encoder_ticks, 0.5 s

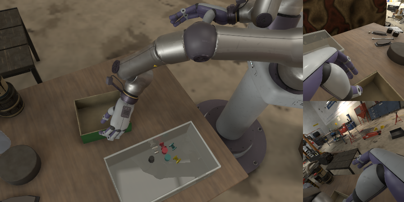R joints -60 55 129 68 -71 57, 414 75 383, 69 56 -45, 61 -79 -4, 106, tips 16 -12 136, 28 115 137, 6 116 138, -18 116 134. L joints 8 76 65 86 -49 -1, 655 349 101, 58 2 -82, 21 -97 12, 28, tips 17 -28 137, 24 -74 138, 5 -72 138, -13 -68 133. Camera 480 760 933, 1 -56 -83, -99 -12 7
1368,2676,3512,2824,1243,2699,106,16,-12,136,28,115,137,6,116,138,-18,116,134,2143,2911,2789,3028,1489,2032,28,17,-28,137,24,-74,138,5,-72,138,-13,-68,133

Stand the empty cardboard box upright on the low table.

1368,2676,3512,2824,1243,2698,106,16,-12,136,28,115,137,6,116,138,-18,116,134,2090,2755,3002,3028,1454,2100,61,17,-13,137,26,-91,138,5,-91,138,-15,-91,134
